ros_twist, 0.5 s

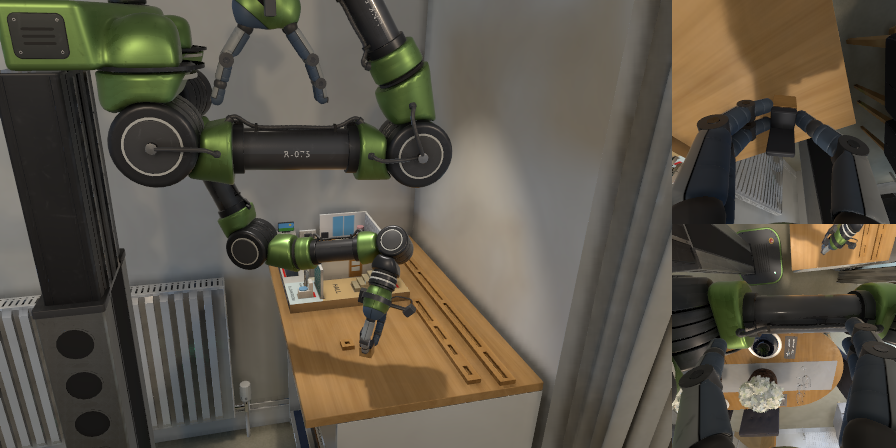R 243 -241 1539, 0 0 -100, 100 0 0, 126, tips 0 -75 146, 12 74 147, -12 74 147. L 463 -51 951, -13 8 -99, -55 -84 1, 22, tips 0 19 145, 12 -20 146, -12 -20 147. Base. Camera 168 -982 1636, 21 90 -37, 97 -22 1

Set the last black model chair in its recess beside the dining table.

right_twist: {linear: {x: -0.001, y: 0.002, z: 0.000}, angular: {x: 0.00, y: 0.00, z: 0.00}}
right_gripper: {position: 0.126}
right_thumb: {thumb_x: 0.000, thumb_y: 0.000, thumb_z: 0.000}
right_index: {index_x: 0.000, index_y: 0.000, index_z: 0.000}
right_middle: {middle_x: 0.000, middle_y: 0.000, middle_z: 0.000}
left_twist: {linear: {x: -0.006, y: 0.262, z: 0.111}, angular: {x: -0.08, y: -0.05, z: 1.04}}
left_gripper: {position: 0.007}
left_thumb: {thumb_x: 0.000, thumb_y: 0.000, thumb_z: 0.000}
left_index: {index_x: 0.000, index_y: 0.000, index_z: 0.000}
left_middle: {middle_x: 0.000, middle_y: 0.000, middle_z: 0.000}
cmd_vel: {linear: {x: 0.000, y: 0.000}, angular: {z: 0.000}}
